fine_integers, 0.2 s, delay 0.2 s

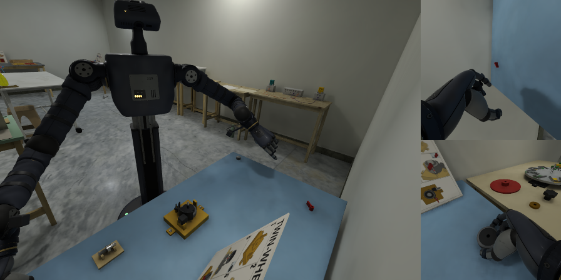R 716 -357 15, 31 51 -80, 85 -52 0, 37, tips 15 9 124, 15 80 126, 6 43 74, -10 40 66, -21 39 59. L 493 474 131, 11 64 -76, -98 17 0, 41, tips 15 -8 124, 15 -85 125, 7 -44 74, -10 -40 66, -21 -39 60. Base. Camera 1045 -106 549, -81 40 -44, 42 91 5
71596,-35653,1504,-23706,-13338,-7931,3740,1504,937,12448,1523,8010,12555,643,4343,7395,-971,3987,6592,-2145,3920,5910,49307,47367,13128,-16324,19464,5982,4141,1503,-809,12433,1504,-8531,12549,651,-4368,7433,-985,-4032,6577,-2144,-3867,5978,0,0,0

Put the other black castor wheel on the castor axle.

71544,-35560,1807,-23670,-13387,-7917,2054,1599,2864,12248,1655,6153,12248,644,4350,6907,-967,3982,6101,-2036,4023,5491,49325,47392,13121,-16324,19464,5982,4113,1496,-834,12433,1504,-8582,12541,653,-4369,7444,-992,-4045,6545,-2084,-3877,5911,-1,2,4
